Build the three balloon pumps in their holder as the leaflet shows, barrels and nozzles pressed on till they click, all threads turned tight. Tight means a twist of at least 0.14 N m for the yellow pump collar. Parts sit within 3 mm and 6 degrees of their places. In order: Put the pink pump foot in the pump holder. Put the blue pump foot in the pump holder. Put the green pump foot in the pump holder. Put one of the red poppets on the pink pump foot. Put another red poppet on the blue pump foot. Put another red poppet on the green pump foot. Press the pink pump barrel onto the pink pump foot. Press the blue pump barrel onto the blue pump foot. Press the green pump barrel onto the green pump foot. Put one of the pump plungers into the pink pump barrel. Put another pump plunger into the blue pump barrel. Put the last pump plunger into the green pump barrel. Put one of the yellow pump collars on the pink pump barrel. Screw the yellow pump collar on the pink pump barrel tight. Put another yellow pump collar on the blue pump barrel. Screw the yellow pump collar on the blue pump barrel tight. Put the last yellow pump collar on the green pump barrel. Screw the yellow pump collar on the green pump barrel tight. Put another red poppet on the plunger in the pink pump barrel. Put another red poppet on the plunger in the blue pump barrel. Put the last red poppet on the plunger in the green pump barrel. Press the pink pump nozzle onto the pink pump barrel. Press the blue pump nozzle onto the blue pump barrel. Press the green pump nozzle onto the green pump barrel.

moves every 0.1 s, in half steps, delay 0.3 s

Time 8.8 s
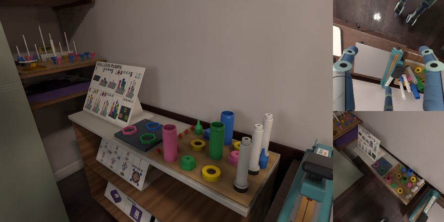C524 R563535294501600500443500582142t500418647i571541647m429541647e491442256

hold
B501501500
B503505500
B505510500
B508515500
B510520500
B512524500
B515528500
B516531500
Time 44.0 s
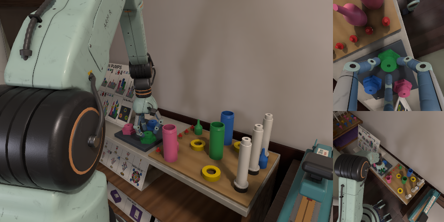C524 R477598431500600500401500512045t500470647i526515646m473516647e475470375

R599486509t500513500i489494500m510494500
R599500509t500506500i494497500m505497500
R590508507500500500500t500509496i488493494m512493494
R564520505t500503500i496498500m504497500
R533526503t500509496i489493494m511493494
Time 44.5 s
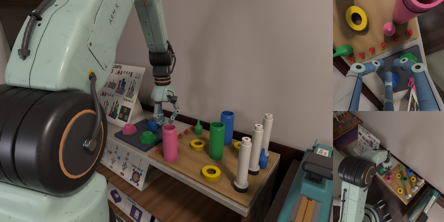C524 R498590432500600500401500512025t500481647i518510647m482511647e483467370

R512524501t500516491i481489487m519489487
R503518501t500502499i497498499m502499499
R500512500t500504498i493497497m506497497
R500508500t500493504i506504505m493504505
Rt500499501i500501501m499501501
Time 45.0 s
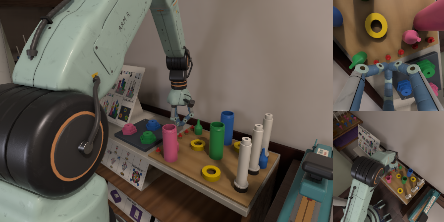C524 R509595433500600500401500512000t500492642i506503641m494503641e491473372

Rt500494503i507504504m494504504
hold
hold
hold
R500522500
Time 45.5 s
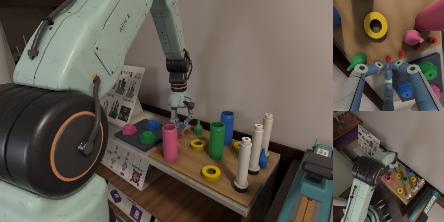C524 R509597433500600500401500512011t500486646i511506646m488506645e491474373

R499544503500502500500
R499540503
R500526500
R501514497
R500506500
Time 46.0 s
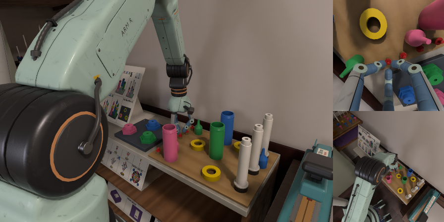C524 R509602434500600500401500513014t500485646i513507647m487507646e492477375

R500502500
Rt500504500i496498500m503498500
hold
Rt500504500i495498500m504498500
Rt500504500i495498500m504498500
